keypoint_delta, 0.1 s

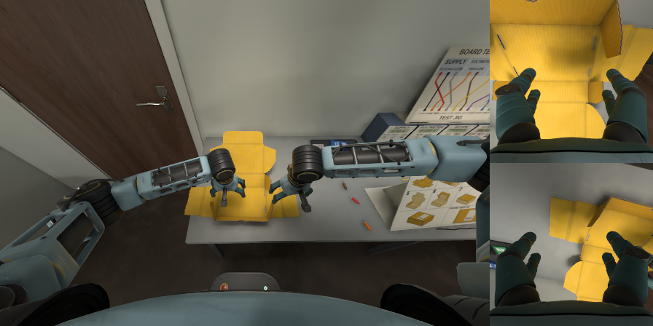R 153 516 270, 5 98 18, -98 8 -19, 100, tips 18 -58 131, 19 58 131, -19 59 131, -19 -59 132. L -66 575 309, 0 99 16, -100 0 1, 101, tips 19 58 132, 19 -59 132, -19 -59 131, -19 59 132. Base. Head 0 52. Camera 1454, 0 79 61, 100 0 0

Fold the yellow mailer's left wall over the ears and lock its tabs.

R446526460476478558547508493t500511500i500489500m500488500r500511500 L429498483517498505484498505t500490499i500510499m500511499r500489499 B500500500 E500500
